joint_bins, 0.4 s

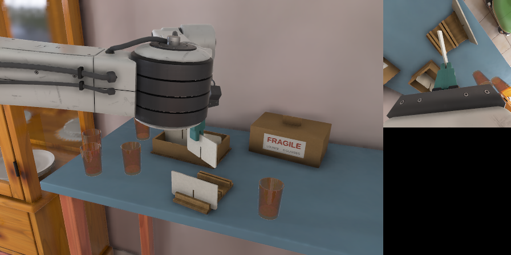R joints 73 85 -91 109 85 -91 -23, 798 -230 130, 0 0 -100, -86 51 0, 2. Torso joints 410. Base. Camera 136 -533 461, 83 40 -39, 43 -90 0

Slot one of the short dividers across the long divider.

92 128 136 85 128 125 215 0 129 128 128 128
